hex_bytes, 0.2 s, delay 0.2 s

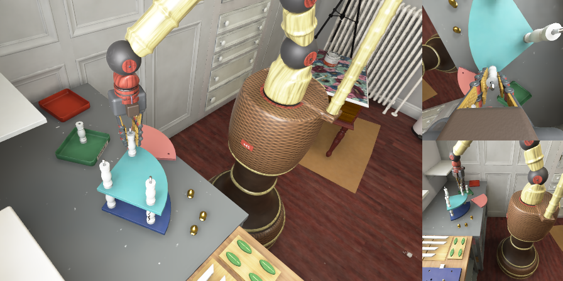R -158 660 641, 1 100 0, -86 0 -51, 23. Base. Camera 1628, 10 70 71, 99 -14 0

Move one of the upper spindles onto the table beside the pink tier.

8077F26B0800800800FFF800800800
